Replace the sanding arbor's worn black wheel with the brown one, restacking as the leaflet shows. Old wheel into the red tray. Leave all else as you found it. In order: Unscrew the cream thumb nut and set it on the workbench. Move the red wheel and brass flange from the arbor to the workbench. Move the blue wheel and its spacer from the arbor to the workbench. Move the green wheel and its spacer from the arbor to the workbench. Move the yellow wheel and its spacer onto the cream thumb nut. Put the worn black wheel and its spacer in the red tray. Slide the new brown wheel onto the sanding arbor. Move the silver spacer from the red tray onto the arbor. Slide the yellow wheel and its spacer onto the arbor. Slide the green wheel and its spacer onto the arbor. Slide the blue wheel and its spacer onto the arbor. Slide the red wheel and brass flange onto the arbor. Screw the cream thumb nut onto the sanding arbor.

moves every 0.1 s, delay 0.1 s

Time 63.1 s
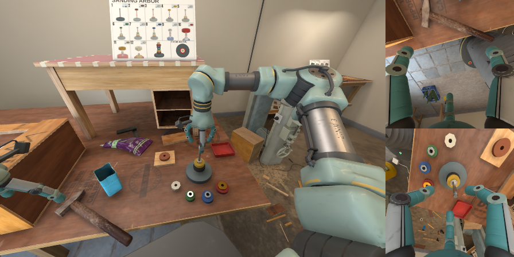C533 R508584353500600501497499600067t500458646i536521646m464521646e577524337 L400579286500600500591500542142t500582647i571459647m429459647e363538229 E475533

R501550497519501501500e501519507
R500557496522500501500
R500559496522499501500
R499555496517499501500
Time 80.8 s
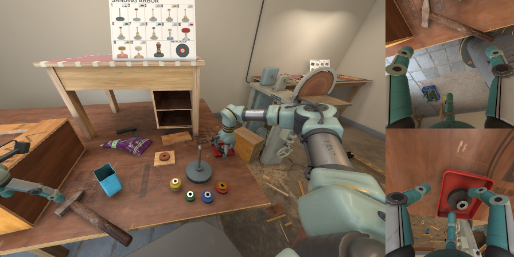C533 R545625389501600507514493599077t500451647i535529646m464527646e592548336 L400579286500600500591500542142t500582647i571459647m429459647e363538229 E475533

R454469492499497500500i503497500
R440485490499496499500
R432495489498497500500m499500500
R430498489498496500500
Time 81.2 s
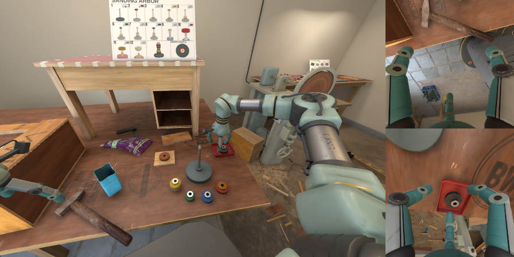C533 R533614387501600506511494599076t500454647i539524646m461523647e585541339 L400579286500600500591500543142t500582647i571459647m429459647e363538230 E475533

R430499488
R430499488499497501500
R430499488499497501500
R430498489499496501500
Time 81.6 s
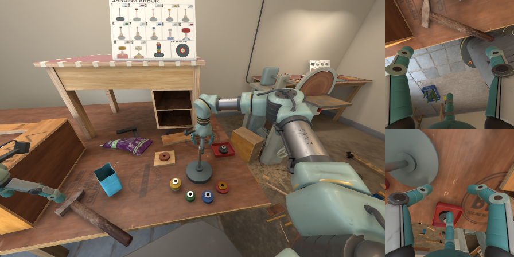C533 R510614383501600504507496600076t500454647i540524646m460523647e569540344 L400579286500600500591500542142t500582647i571459647m429459647e363538229 E475533

R430499488499496500500
R431499488499496500500
R431499488499497500500
R432501489499497501500
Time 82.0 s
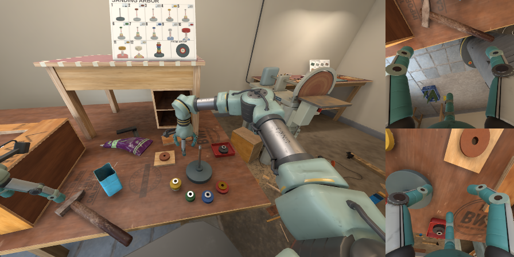C533 R488614380501600502503498600076t500454647i540524646m460523647e549541347 L400579286500600500591500542142t500582647i571459647m429459647e363538229 E475533

R432504489499497501500
R444513490499496501500
R461521493499496500500
R480522496
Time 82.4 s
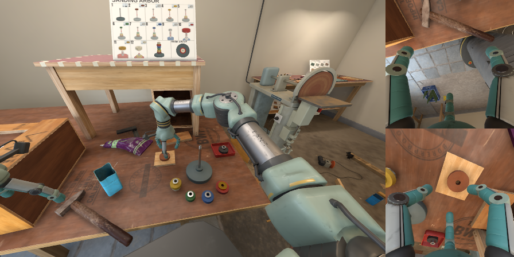C533 R466615377500600501499499600076t500454647i540524646m460523647e528544345 L400579286500600500591500542142t500582647i571459647m429459647e363538229 E475533

R493515498
hold
hold
hold
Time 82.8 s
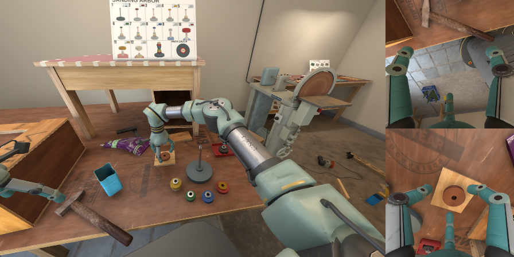C533 R461621376501600500497500600076t500454647i540524646m460523647e522548344 L400579286500600500591500542142t500582647i571459647m429459647e363538229 E475533

hold
hold
hold
R503499499
hold
